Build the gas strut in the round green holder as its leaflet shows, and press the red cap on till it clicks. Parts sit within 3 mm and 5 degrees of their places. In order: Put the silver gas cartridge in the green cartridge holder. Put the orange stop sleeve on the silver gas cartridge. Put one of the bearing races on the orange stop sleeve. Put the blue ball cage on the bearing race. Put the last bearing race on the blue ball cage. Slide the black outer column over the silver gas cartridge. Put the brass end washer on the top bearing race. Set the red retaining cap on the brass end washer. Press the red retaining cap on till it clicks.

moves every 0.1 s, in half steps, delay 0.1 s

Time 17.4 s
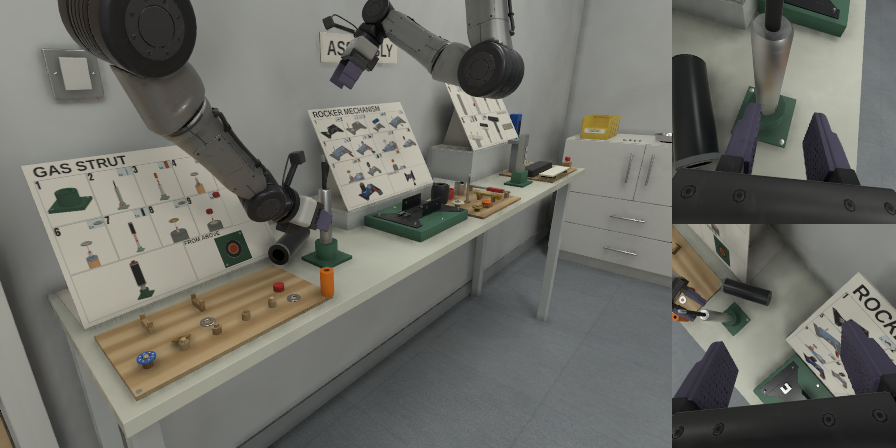C520 R504500508444582489480500598094e579496457 L491567439550557565578503437040e443478361

L510506435477518522500
L516508433477518522500
L516512433475516523500e453474554
L523524430474516521500e471490555
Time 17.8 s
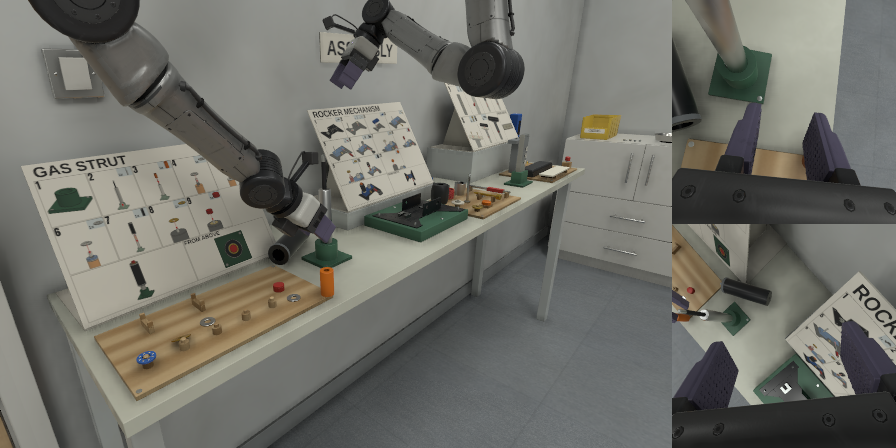C520 R504500508444582489480500598094e579496457 L493568424546576546568503427040e431471369

L528534430475516519500e490504554
L520540453484512513500e504514542
L508538477492508507500
L504526494497504503500
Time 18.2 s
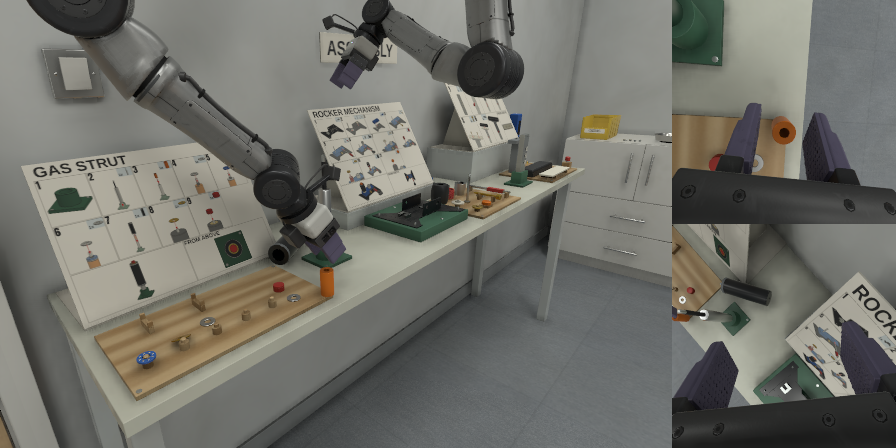C520 R504500508444582489480500598094e579496457 L497575414541585533562500422040e431473376

L504510498
hold
hold
hold
